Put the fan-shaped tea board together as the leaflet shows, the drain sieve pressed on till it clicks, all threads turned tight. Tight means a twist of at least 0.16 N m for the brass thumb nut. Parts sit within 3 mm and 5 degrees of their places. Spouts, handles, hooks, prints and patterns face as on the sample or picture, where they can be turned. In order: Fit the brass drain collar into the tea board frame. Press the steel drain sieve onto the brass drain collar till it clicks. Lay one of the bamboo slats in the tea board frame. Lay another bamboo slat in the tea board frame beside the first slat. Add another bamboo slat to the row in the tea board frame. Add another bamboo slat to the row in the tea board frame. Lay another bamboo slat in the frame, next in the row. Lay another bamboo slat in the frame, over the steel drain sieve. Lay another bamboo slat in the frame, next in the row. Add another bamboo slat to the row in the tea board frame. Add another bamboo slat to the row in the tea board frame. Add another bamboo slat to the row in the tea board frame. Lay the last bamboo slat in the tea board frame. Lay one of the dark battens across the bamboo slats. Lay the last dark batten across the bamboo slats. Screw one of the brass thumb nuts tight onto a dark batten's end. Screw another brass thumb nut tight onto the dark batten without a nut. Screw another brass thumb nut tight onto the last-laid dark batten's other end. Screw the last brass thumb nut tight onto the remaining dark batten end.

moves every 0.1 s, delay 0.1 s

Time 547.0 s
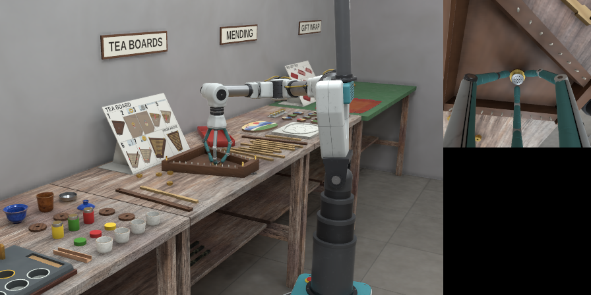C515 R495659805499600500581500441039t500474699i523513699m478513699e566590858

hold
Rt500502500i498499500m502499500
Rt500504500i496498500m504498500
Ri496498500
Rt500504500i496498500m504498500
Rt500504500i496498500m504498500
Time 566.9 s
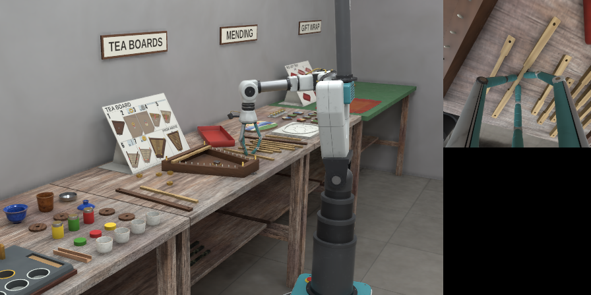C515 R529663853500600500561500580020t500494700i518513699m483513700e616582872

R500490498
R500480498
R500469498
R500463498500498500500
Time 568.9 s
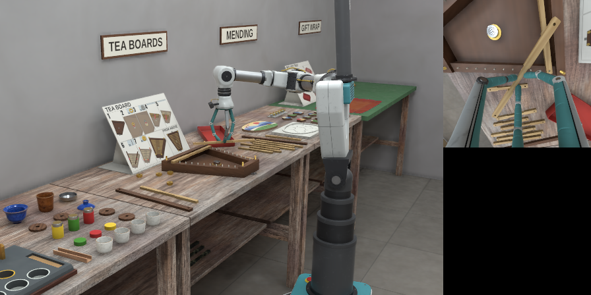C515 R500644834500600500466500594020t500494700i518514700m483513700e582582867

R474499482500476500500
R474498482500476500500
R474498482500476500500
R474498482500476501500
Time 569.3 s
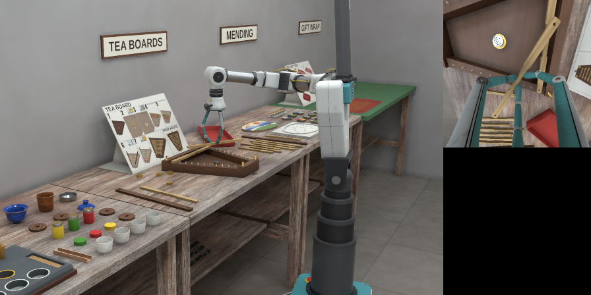C515 R493644829500600500444500583020t500494700i518514700m483513700e575582864

R474500482500476501500
R474500482500476501500
R474501482500476500500
R475502481501477500500
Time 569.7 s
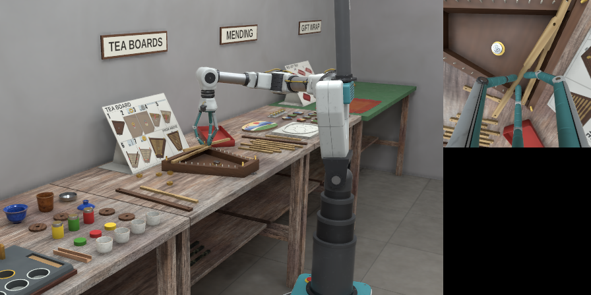C515 R484645823500600500423500564020t500494700i518514700m483513700e566582859

R475506481501484500500
R476509482
R483512488500497501500
R491512493
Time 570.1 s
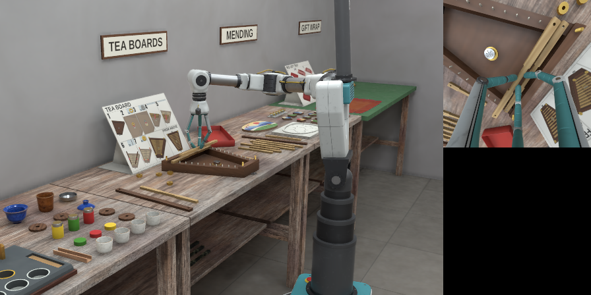C515 R475647817500600500413500550020t500494700i518514700m483514700e557583853

R498509498
hold
hold
hold
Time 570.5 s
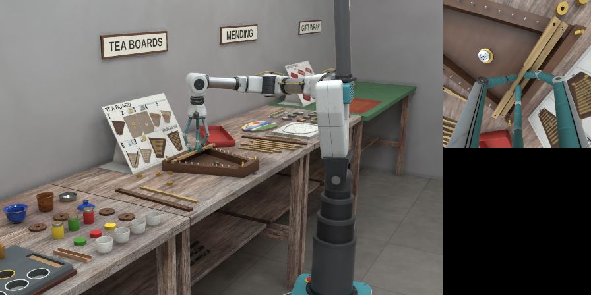C515 R474650817500600500413500549020t500494700i518514700m483513700e556584852

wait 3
R501499498
R501501497
hold
R501501497
R501502498
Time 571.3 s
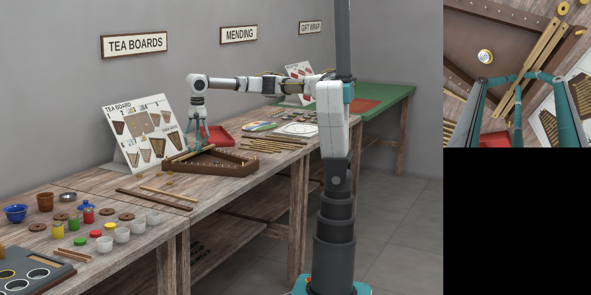C515 R474651816500600500413500549020t500494700i518514700m483513700e556585852

R501504498
R500506499
R500506499
R500504499
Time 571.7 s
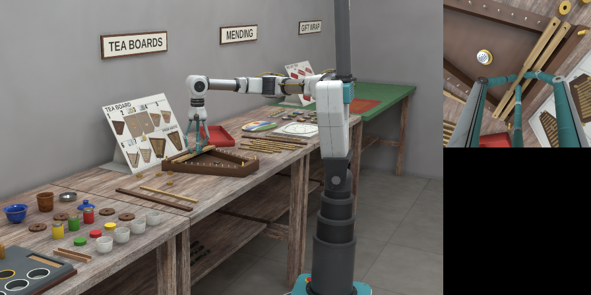C515 R474653816500600500413500549020t500494700i518514700m483514700e556585852

R501502499
hold
R501500499
hold
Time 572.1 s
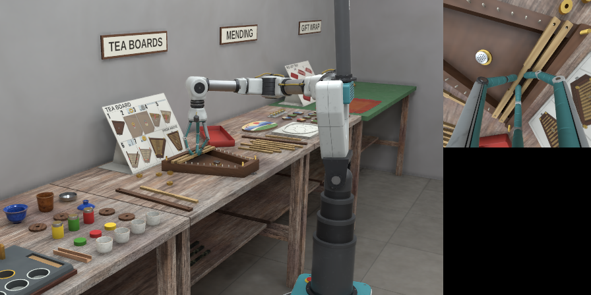C515 R474654816500600500413500549020t500494700i518514700m483514700e556586852

hold
R500499499t500499500i500498500m500498500
Rt500499500i500500501m500500501
Ri501501500m499501500
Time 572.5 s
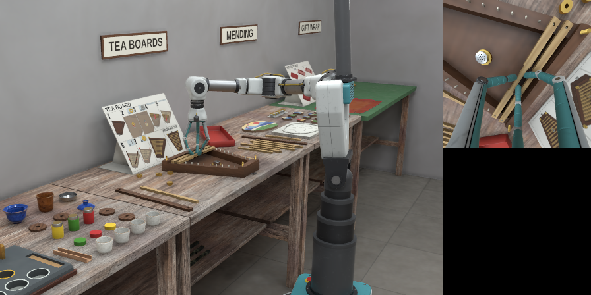C515 R474654816500600500413500549021t500493700i518513700m483513700e556586852

Rt500500499i502501500m498501500
Rt500499500i503501500m497501500
Rt500497500i503502500m497501500
Rt500492500i504501500m496501500
Rt500489500i504500500m498499500
Rt500492500i504499500
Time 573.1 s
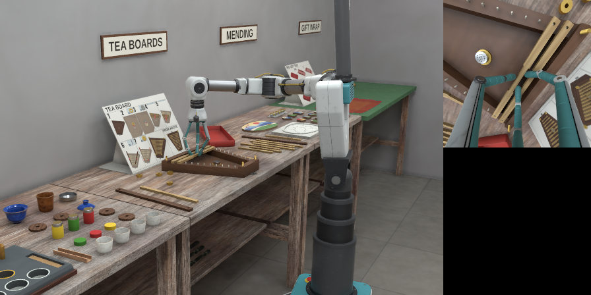C515 R474654816500600500413500549029t500488700i521515700m479515700e556586852

R500494499m500498500
R500486498i500499500
R498478489501504500500i498499500
R495474473501513500500i496498500m501499500
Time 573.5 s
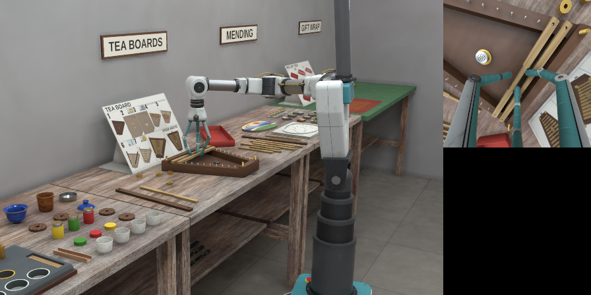C515 R474652816500600500413500550036t500480700i524514700m478513700e555585851

R491476456500521500500i496498500m502498500
R488482443500528500500i496498500m503498500
R486489436500531500500i496498500m504498500
R485494433500532500500
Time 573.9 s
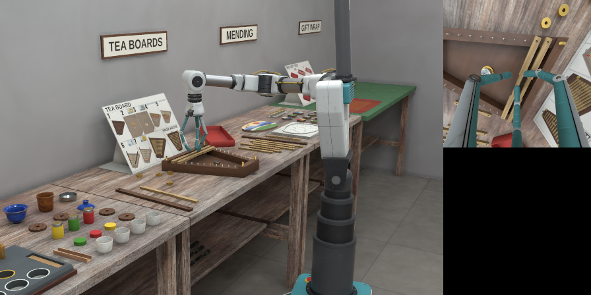C515 R471646805500600500425500566031t500480700i520512700m480511700e549583846

R485497432500532500500
R486498432500533500500
R486499432500533500500
R486499432500533500500
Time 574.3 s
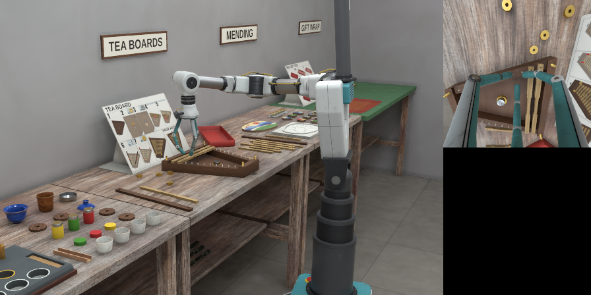C515 R466644782500600500454500589027t500480700i517510700m482510700e538583834

R486499432500533500500
R486499432500533501500
R486499432500532501500
R486499432500532501500
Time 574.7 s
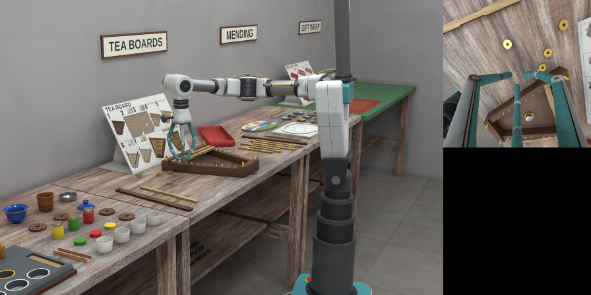C515 R461644757501600500495500600027t500480700i517510700m482510700e526583813

R486500432500532501500
R486503432500533501500
R486507435500532501500
R487514440500530501500
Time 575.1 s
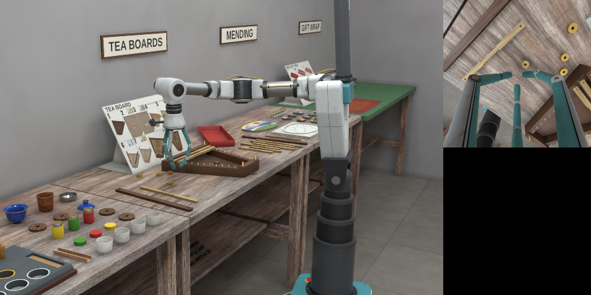C515 R457645737501600500528500596027t500480700i517510700m482510700e521582798

R490520452500523501500
R494526466500514501500
R497526481
R499522491
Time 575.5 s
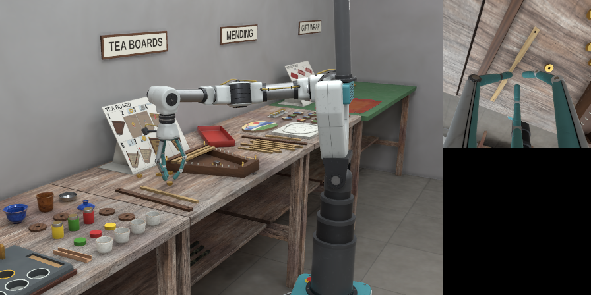C515 R453652719501600500555499584027t500480700i517510700m482510700e519585779

R500515497
hold
hold
hold
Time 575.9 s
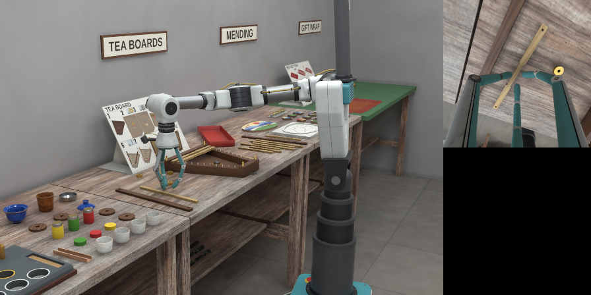C515 R453657718500600500555500583027t500480700i517510700m482510700e519587778

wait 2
R502503498
R502508496
R502512496
R502512497
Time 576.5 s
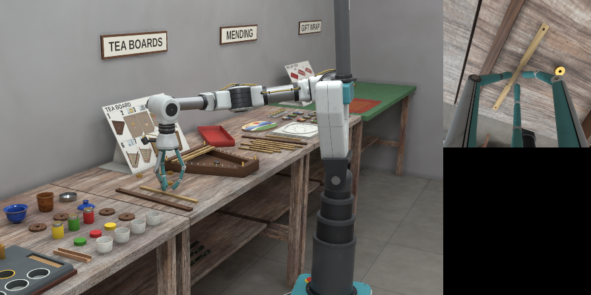C515 R453659717500600500555500583027t500480700i517510700m482510700e519587778

R501511498
R501509499
hold
hold
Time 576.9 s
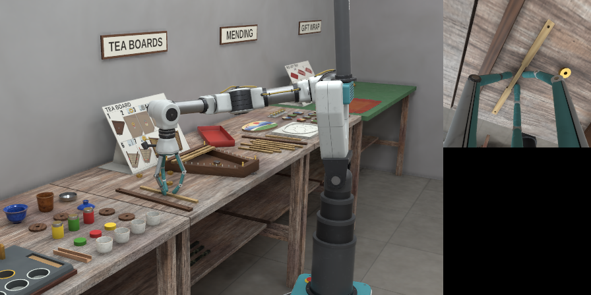C515 R453663717500600500555500583027t500480700i517510700m482510700e519590777

hold
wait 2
Rt500506501
hold
Rt500507500
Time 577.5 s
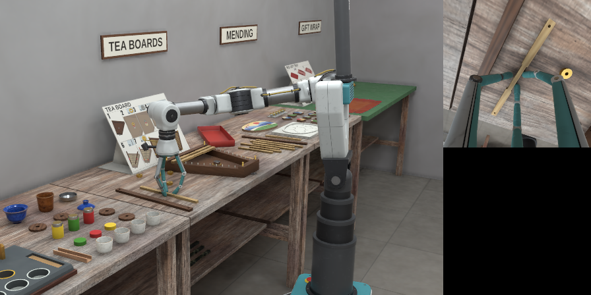C515 R453663717500600500555500583025t500484701i517510700m482510700e519590777

Rt500508499
Rt500507499
Rt500507499
Rt500509498
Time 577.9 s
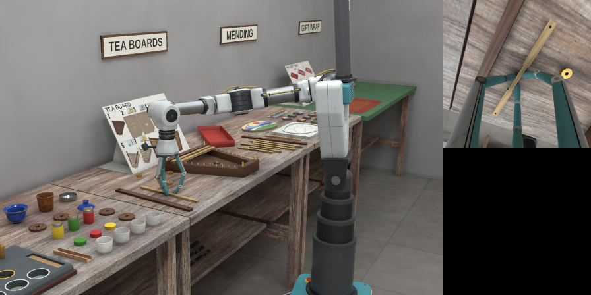C515 R453663717500600500555500583021t500491700i517511700m483511700e519590777

Rt500511497
Rt500511496
Rt500508496
Rt500506497
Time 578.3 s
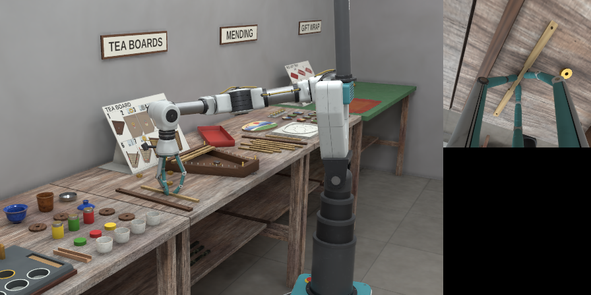C515 R453663717500600500555500583020t500495700i517514700m482514700e519590777

Rt500504497
hold
hold
hold
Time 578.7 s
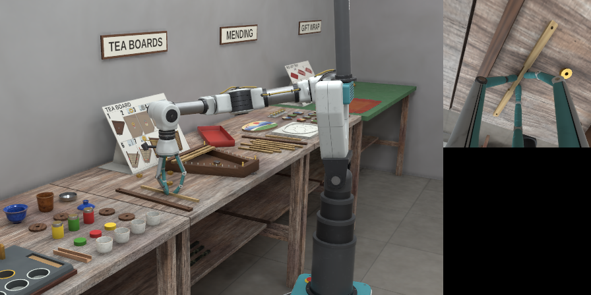C515 R453663717500600500555500583021t500494698i517514700m482514700e519590777

hold
R502500500
hold
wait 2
R501491499
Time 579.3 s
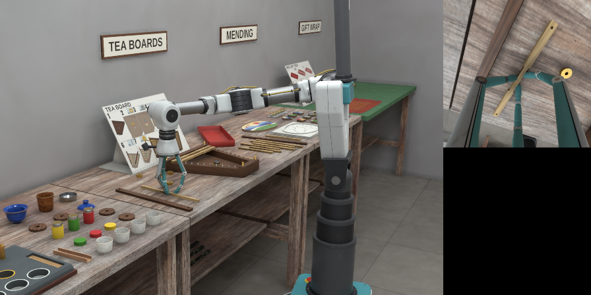C515 R453663717500600500555500583020t500494698i517514700m482514700e519590778

R501480499
R501465500500498500500
R502456504500495500500
R505458515500488500500
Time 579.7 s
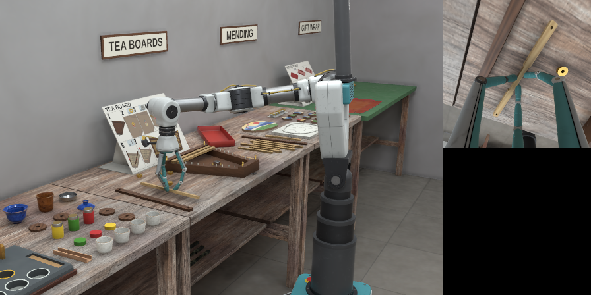C515 R453658717500600500555500584020t500494698i517514700m482514700e519587778

R509466529500482500500
R513477540500477499500
R515485546500476499500
R515491548500475499500
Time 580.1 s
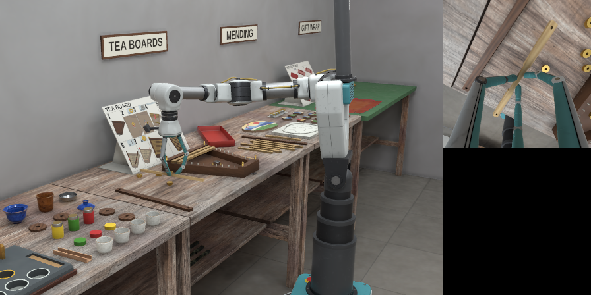C515 R455646725500600500539500592020t500494698i517514700m482514700e519582788

R515495548500475500500
R515498548500475500500
R515499548500476500500
R515499548500476499500
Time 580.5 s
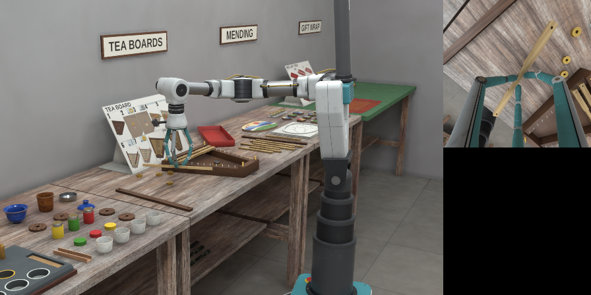C515 R460644741500600500511500599020t500494698i517514700m482514700e523582804

R515499548500475499500
R515499548500475499500
R515499547500475500500
R515499547500476500500
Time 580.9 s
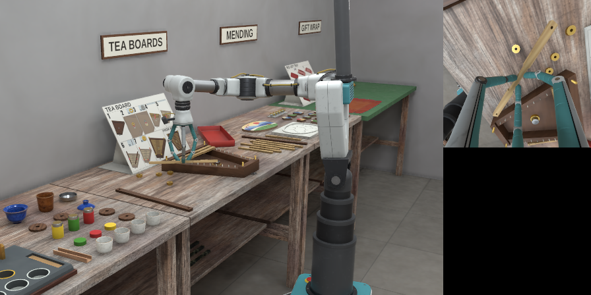C515 R465644760500600500479500598020t500494698i517514700m482514700e531582823

R515499547501476499500
R515499548501475499500
R515498548501475499500
R515498548500475500500
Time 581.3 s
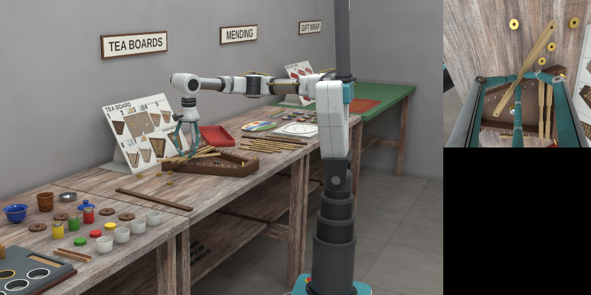C515 R469645774500600500455500589020t500494698i517514700m482514700e536582832

R515498548500475500500
R515499548500476500500
R515500547500476499500
R515501547500476499500
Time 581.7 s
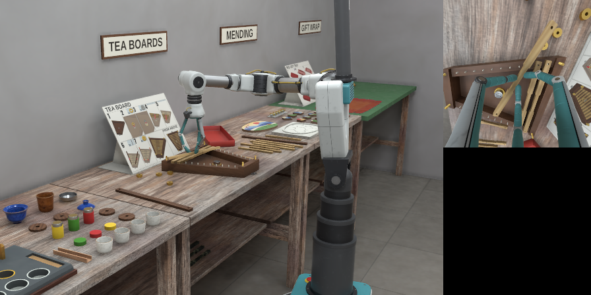C515 R473644791500600500431500573020t500494698i517514700m482514700e545581843

R515503546500476500500
R513507543500482500500
R511510536
R507513524
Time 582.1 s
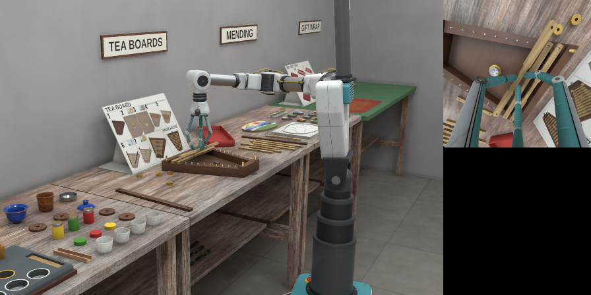C515 R478646807500600499415500552020t500494698i517514700m482514700e555582851

R504513511501499500500
R502509503
hold
hold
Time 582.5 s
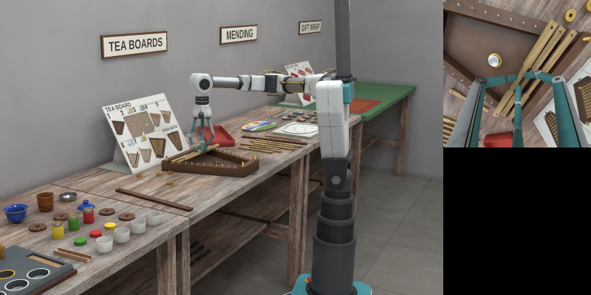C515 R479650814500600500413500549020t500494698i517514700m482514700e558583854

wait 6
R500498498
hold
hold
hold
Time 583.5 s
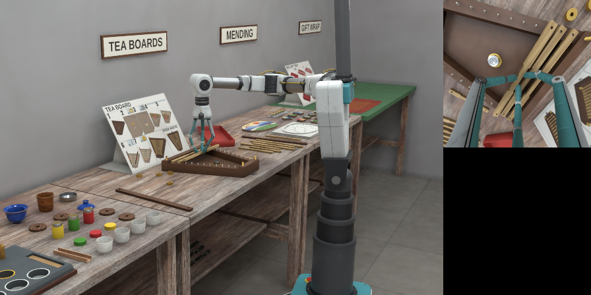C515 R479651814500600500413500549020t500494698i517514700m482514700e558583854

R500499498
R500500497
R500501497
R500501498
R500503499
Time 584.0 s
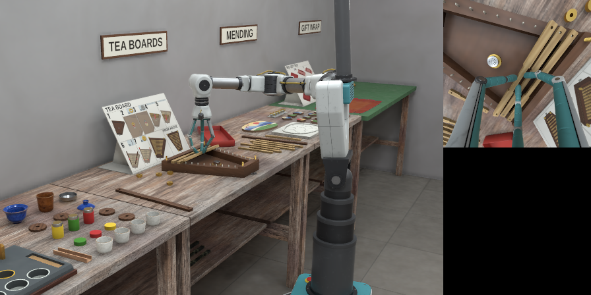C515 R479651813500600500413500549020t500494698i517514700m482514700e558584854

R500504499
R501506499
R501506499
R501505499
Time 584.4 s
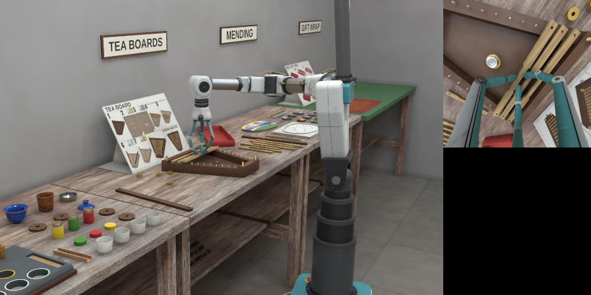C515 R479653813501600500413500549020t500494698i517514700m482514700e558585853

hold
hold
hold
hold
Rt500500501i500498500m500498500
